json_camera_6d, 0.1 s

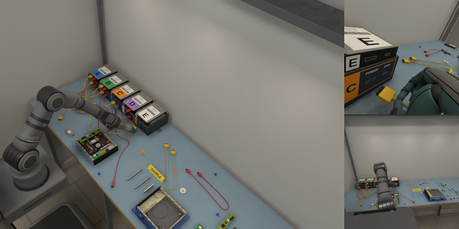R -224 92 1515, 19 36 91, 87 36 -33, 0, tips 16 31 91, 16 43 92, 6 38 55. Base. Camera 1203, 10 -69 -72
{"arm": {"position": [-0.224, 0.092, 1.515], "rotation": [0.453, -0.857, 0.246, 0.870, 0.365, -0.332], "gripper": 0.000, "thumb": [0.016, 0.031, 0.091], "index": [0.016, 0.043, 0.092], "middle": [0.006, 0.038, 0.055]}, "base": [0.000, 0.000, 0.000]}

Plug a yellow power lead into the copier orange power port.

{"arm": {"position": [-0.224, 0.091, 1.515], "rotation": [0.453, -0.857, 0.246, 0.870, 0.365, -0.332], "gripper": 0.000, "thumb": [0.015, 0.035, 0.089], "index": [0.017, 0.039, 0.089], "middle": [0.006, 0.038, 0.054]}, "base": [0.000, 0.000, 0.000]}
